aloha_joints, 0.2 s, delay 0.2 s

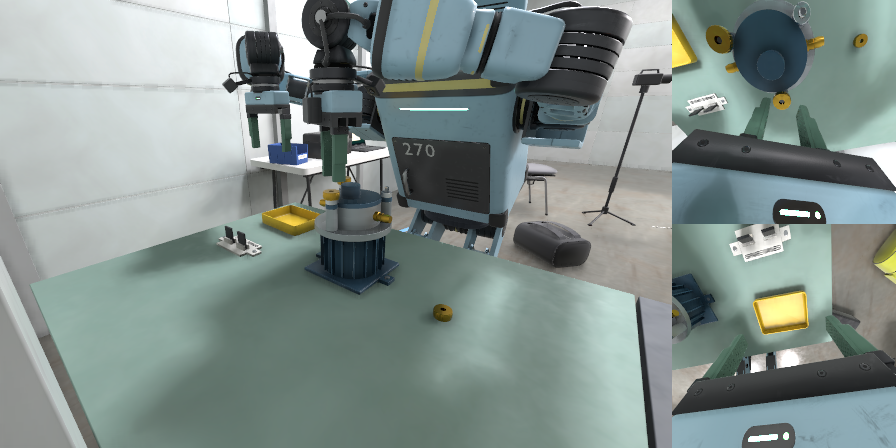R joints 142 62 -96 118 -73 98 -124, 429 -296 222, 0 0 -100, 0 -100 0, 110. L joints 127 9 -83 77 96 -100 -139, 535 3 209, 0 -1 -100, 47 88 0, 38. Torso joints 379. Base. Camera 915 335 311, -71 -61 -36, -65 76 -1
[2.216, 0.162, -1.441, 1.349, 1.670, -1.741, -2.426, 0.34, 2.481, 1.086, -1.670, 2.060, -1.283, 1.711, -2.156, 1.00, 0.379, 0.000, 0.000, 0.000]

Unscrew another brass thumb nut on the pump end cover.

[2.192, 0.147, -1.429, 1.336, 1.649, -1.745, -2.466, 0.34, 2.469, 1.088, -1.677, 2.062, -1.291, 1.700, -2.158, 1.00, 0.384, 0.000, 0.000, 0.000]
